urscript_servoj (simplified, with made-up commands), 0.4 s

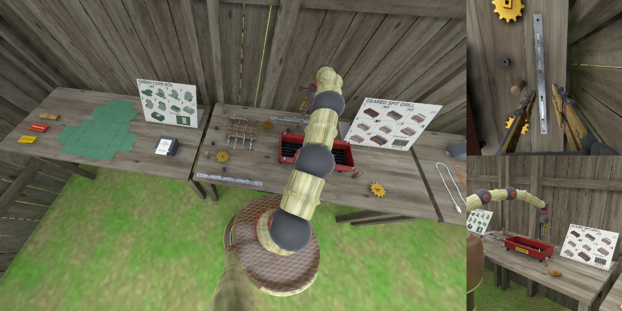R joints 33 63 9 39 0 68 76, 728 -452 106, 0 0 -100, 95 -32 0, 38. Torso joints 266. Base. Camera 44 173 919, 46 -8 -88, -18 -98 0
servoj([0.5760, 1.1018, 0.1653, 0.6877, -0.0018, 1.1810, 1.3243])
rq_move(182)
set_torso([0.266])
set_base([0.000, 0.000, 0.0000])

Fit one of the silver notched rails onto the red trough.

servoj([0.5753, 1.1048, 0.1992, 0.7143, -0.0015, 1.1169, 1.3246])
set_base([0.000, 0.000, -0.0003])
